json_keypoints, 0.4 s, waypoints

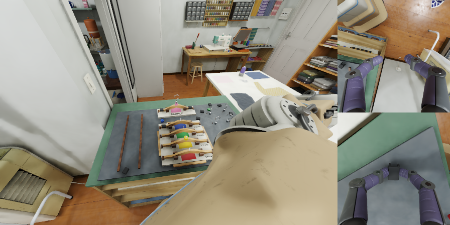R -80 -731 32, 0 0 -100, -29 96 0, 14, tips 0 -15 145, 0 15 145. L 374 248 228, -1 0 -100, 39 92 0, 41, tips 0 29 146, 0 -29 146. Base. Head -48 43. Camera 69 -65 652, 49 -55 -68, -75 -67 0
{"right": {"points": [-79.8, -731.0, 151.7, -75.3, -747.0, 31.6, -85.2, -714.8, 31.7], "thumb": [0.0, -15.3, 144.5], "index": [0.0, 15.0, 145.1]}, "left": {"points": [375.0, 247.9, 347.8, 386.4, 276.5, 227.8, 362.2, 220.2, 227.7], "thumb": [0.0, 29.0, 145.8], "index": [0.0, -28.8, 146.3]}, "base": [0.0, 0.0, 0.000], "head": [-0.842, 0.749]}

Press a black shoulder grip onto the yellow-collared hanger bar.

{"right": {"points": [2.9, -655.4, 204.8, 7.1, -664.1, 84.8, -2.2, -646.4, 84.9], "thumb": [0.0, 14.7, 127.2], "index": [0.0, -27.5, 116.6]}, "left": {"points": [374.6, 248.5, 347.8, 386.1, 277.0, 227.8, 361.9, 220.7, 227.8], "index": [0.0, -29.4, 146.2]}, "base": [0.0, -0.1, 0.000]}
